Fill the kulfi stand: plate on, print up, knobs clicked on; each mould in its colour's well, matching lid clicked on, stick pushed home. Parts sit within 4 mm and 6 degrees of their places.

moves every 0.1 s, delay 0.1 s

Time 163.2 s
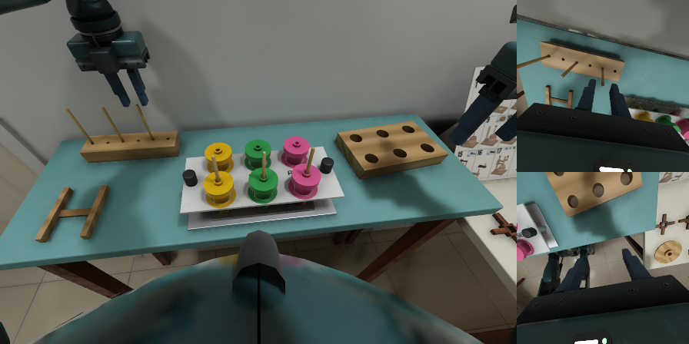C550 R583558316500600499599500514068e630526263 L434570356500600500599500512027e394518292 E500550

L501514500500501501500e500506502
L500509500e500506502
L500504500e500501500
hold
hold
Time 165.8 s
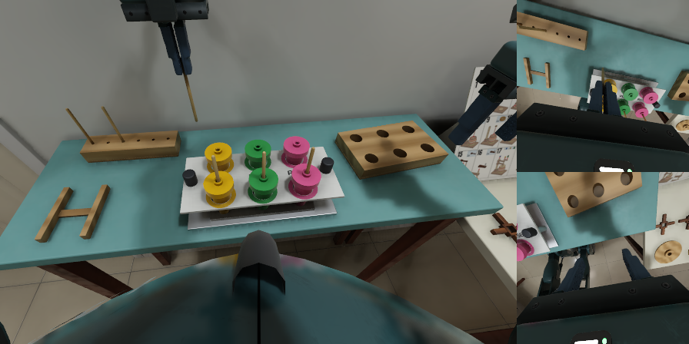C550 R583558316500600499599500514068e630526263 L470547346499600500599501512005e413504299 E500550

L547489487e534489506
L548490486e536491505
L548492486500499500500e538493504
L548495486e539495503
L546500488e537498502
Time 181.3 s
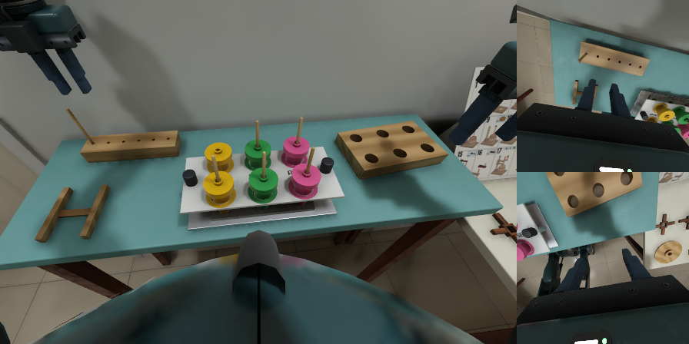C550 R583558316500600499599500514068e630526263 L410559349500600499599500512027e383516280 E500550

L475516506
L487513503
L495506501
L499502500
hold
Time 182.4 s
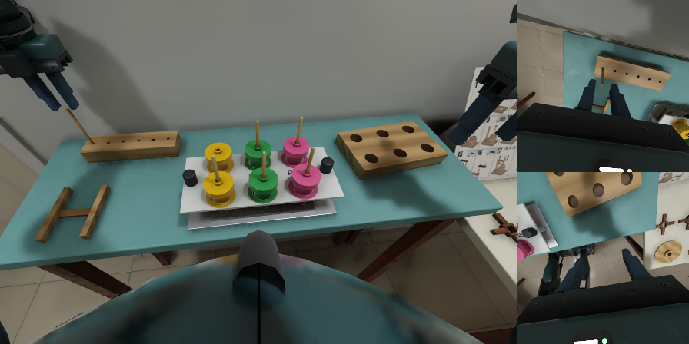C550 R583558316500600499599500514068e630526263 L398570352500600499599501512027e381521279 E500550

L500516500
L500510500
Le500498499
L500501500
hold
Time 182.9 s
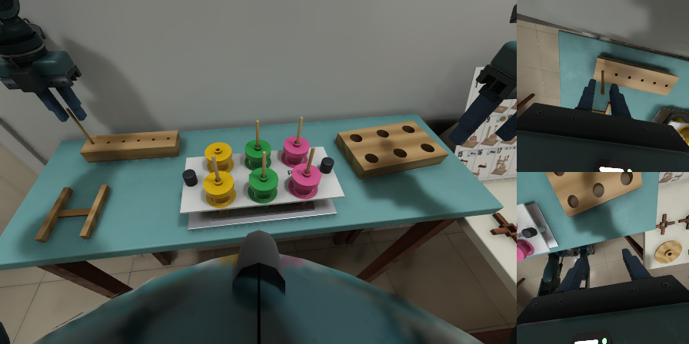C550 R583557316500600499599500514068e630526263 L398576352499600499599501511027e380523278 E500550

hold
L500500500500500500474
hold
hold
hold
hold
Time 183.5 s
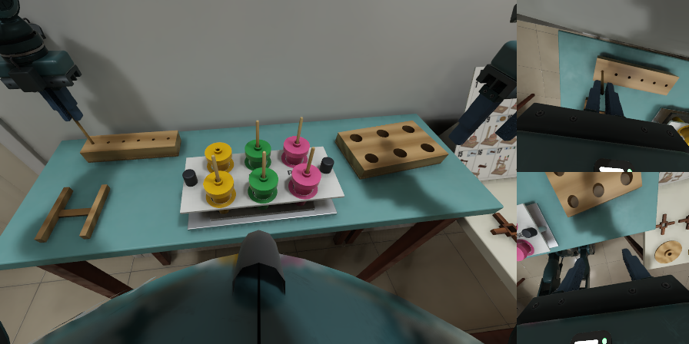C550 R583557316500600499599500514068e630526263 L398576352499600499599501511006e381522278 E500550

hold
L500498500
L500490500
L501479500
L504470499
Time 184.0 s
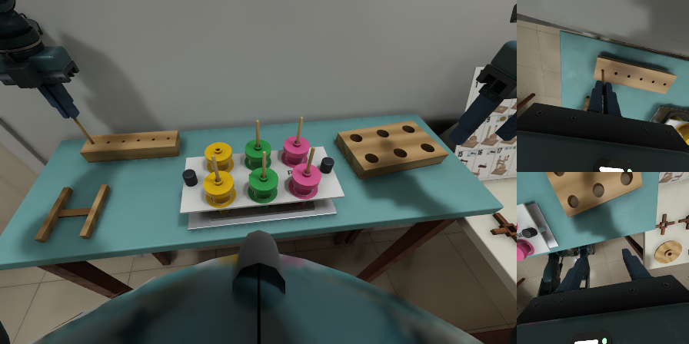C550 R583557316500600499599500514068e630526263 L398573352499600499599501511005e381522278 E500550

L510466497
L524466493
L537470489500499500500e506484502
L544474486e508483503
L548477485
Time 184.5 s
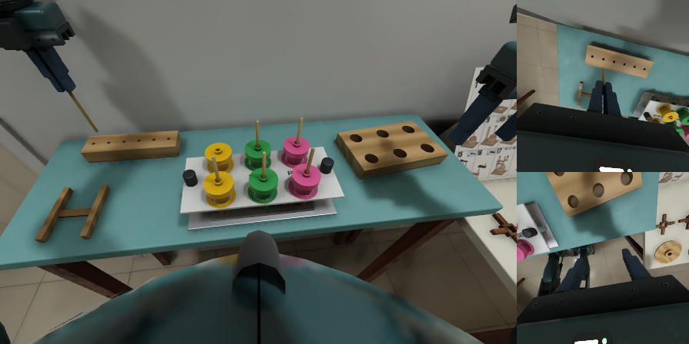C550 R583558316500600499599500514068e630526263 L411556348499600500599501512005e383516279 E500550

L549480485
L549481485
L549484485
L550485485e519483511
L551487485
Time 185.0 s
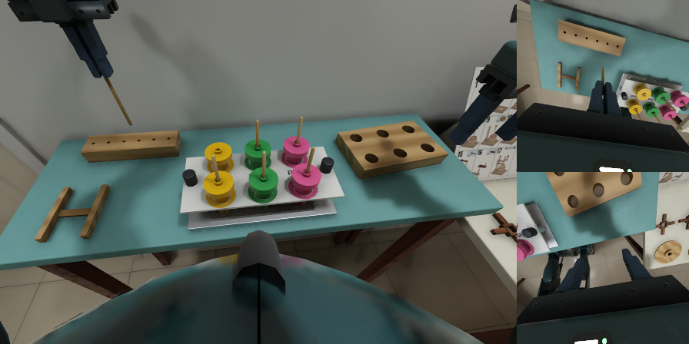C550 R583557316500600499599500514068e630526263 L439545340499600500599501512005e390508284 E500550

L552489484500499500500
L552491484
L551494484e528486512
L548501485e528488511
L543508487e525494512
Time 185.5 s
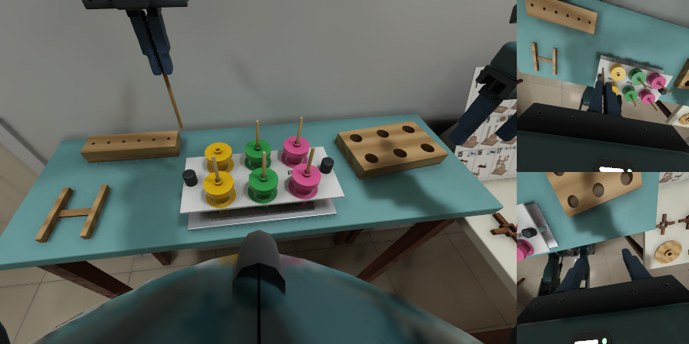C550 R583558316500600499599500514068e630526263 L468540332499600500599501513005e404499291 E500550

L528512492e516499509
L513513496
L504508499
L501503500
L500501500
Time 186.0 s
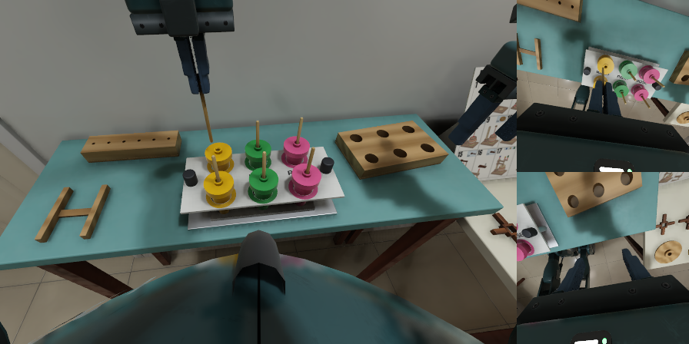C550 R583558316500600499599500514068e630526263 L478545329499600500599501513005e411499295 E500550

hold
hold
hold
L504504500
L507508500
L506509500
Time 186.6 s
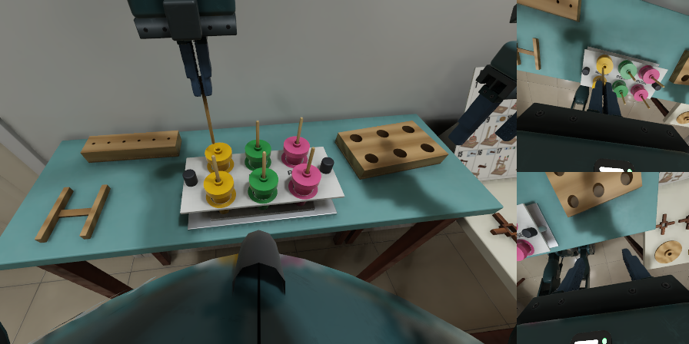C550 R583558316500600499599500514068e630526263 L480547329499600500599501513005e412499296 E500550

L502510500
L500514500
L500519500
L500524500
L500528500
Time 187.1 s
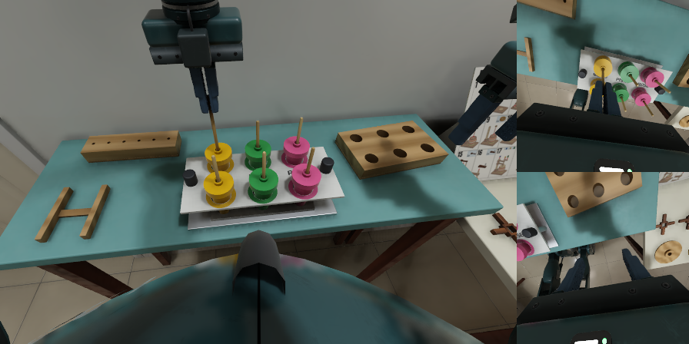C550 R583558316500600499599500514068e630526263 L481555329499600500599501513005e412502297 E500550

L500528500e498509504
L500525500e499507503
L500519500
L500513500
L500504500
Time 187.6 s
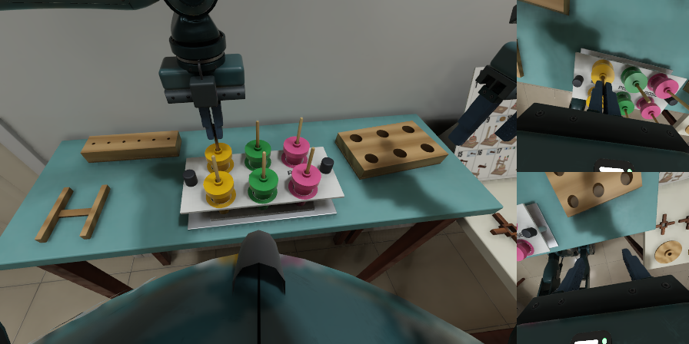C550 R583558316500600499599500514068e630526263 L481568329499600500599501513005e411507300 E500550

L500501500
L500500500
hold
hold
L500500500500500500522
hold
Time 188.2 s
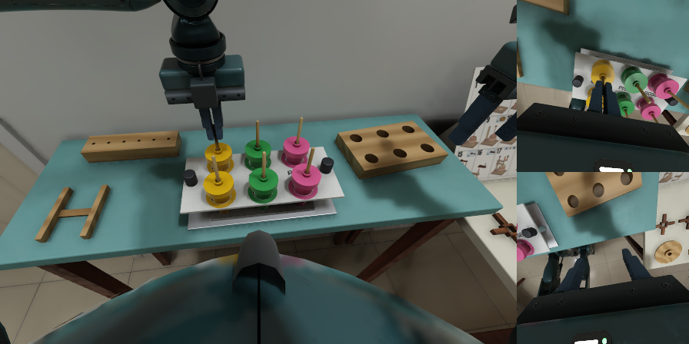C550 R583558316500600499599500514068e630526263 L481568329499600500599501513005e411507300 E500550

hold
hold
hold
hold
L500495500
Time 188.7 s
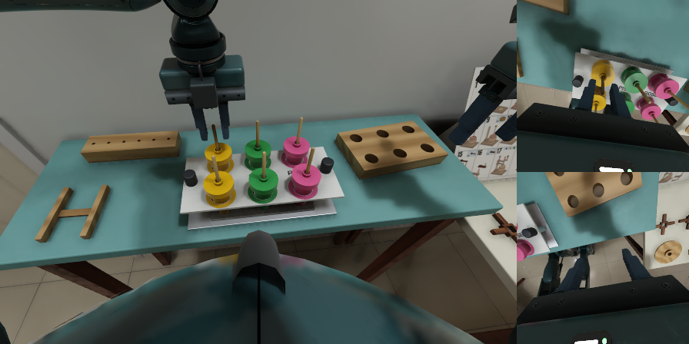C550 R583558316500600499599500514068e630526263 L481568328499600500599501513027e411507300 E500550

L500487500
L497476499
L492467497
L481466493
L468471488499500500500e474491479
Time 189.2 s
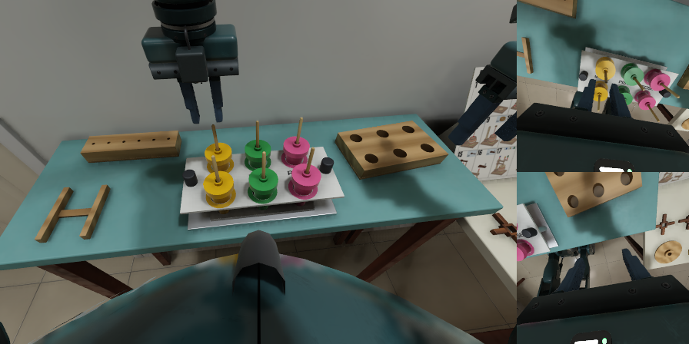C550 R583558316500600499599500514068e630526263 L478556328499600500599501513027e410504297 E500550

L459479484e466496474
L455486483e463503473
L456491483e464507472
L458495484e467510472
L465497487e474510477
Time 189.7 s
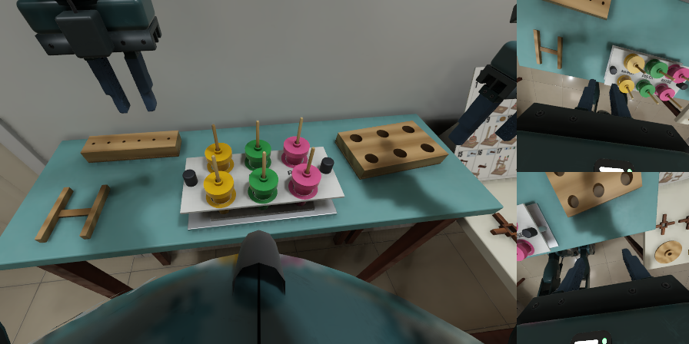C550 R583557316500600499599500514068e630526263 L455547319500600500599500513027e392503283 E500550

L477498491
L488499495
hold
hold
hold
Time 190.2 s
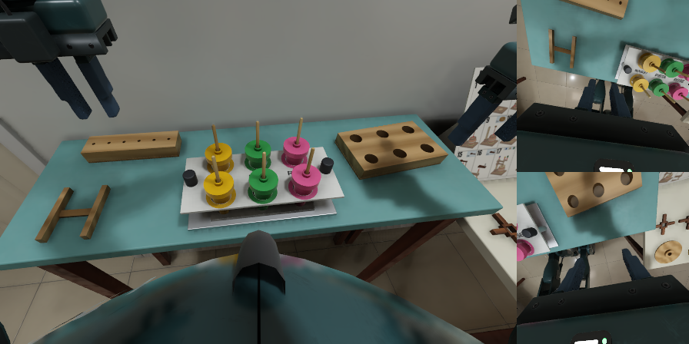C550 R583558316500600499599500514068e630526263 L446546315500600499599501513027e384507275 E500550

hold
hold
hold
hold
hold
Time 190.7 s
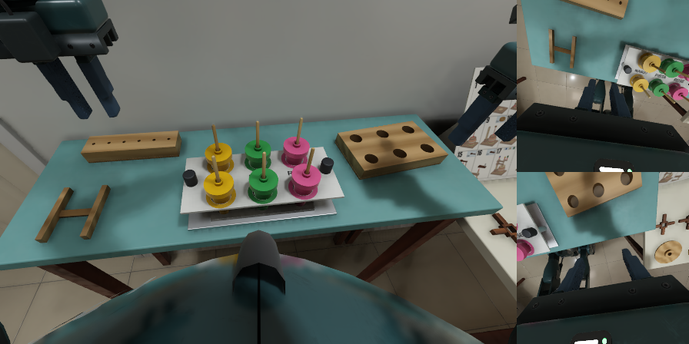C550 R583558316500600499599500514068e630526263 L446546315499600499599501513027e384507276 E500550

hold
hold
hold
hold
hold
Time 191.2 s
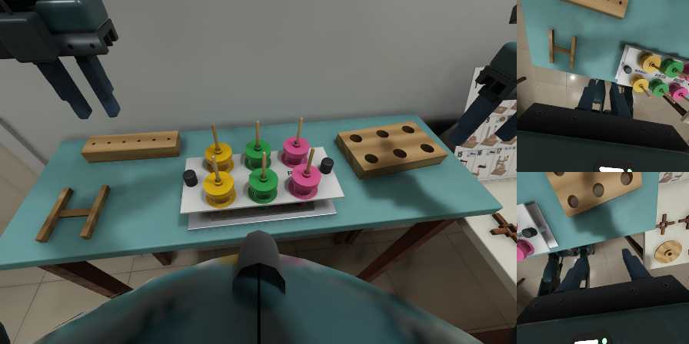C550 R583558316500600499599500514068e630526263 L446546315499600499599501513027e384507276 E500550

done
